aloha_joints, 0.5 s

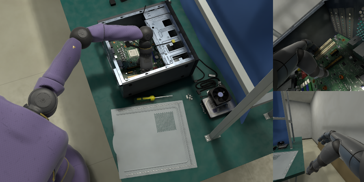R joints 51 43 -28 144 -137 64 -104, 470 -92 259, 21 76 -61, 92 6 39, 83, tips 17 -11 104, 26 92 107, 7 92 107. L joints 87 97 -92 65 135 -79 -87, 343 657 61, -13 -5 -99, -67 74 6, 68, tips 18 -2 106, 26 -86 107, 7 -86 107. Torso joints 210. Camera 563 15 1400, -13 37 -92, 91 42 3
[1.520, 1.697, -1.609, 1.130, 2.351, -1.376, -1.526, 0.83, 0.018, -0.002, 0.106, 0.026, -0.086, 0.107, 0.007, -0.086, 0.107, 0.882, 0.748, -0.484, 2.515, -2.392, 1.119, -1.820, 1.00, 0.017, -0.011, 0.104, 0.026, 0.092, 0.107, 0.007, 0.092, 0.107, 0.210]

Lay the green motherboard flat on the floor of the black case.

[1.585, 1.798, -1.747, 1.359, 2.322, -1.087, -1.525, 0.65, 0.021, -0.044, 0.098, 0.026, -0.055, 0.104, 0.007, -0.069, 0.107, 0.883, 0.748, -0.484, 2.516, -2.391, 1.120, -1.819, 1.00, 0.017, -0.011, 0.104, 0.026, 0.092, 0.107, 0.007, 0.092, 0.107, 0.209]
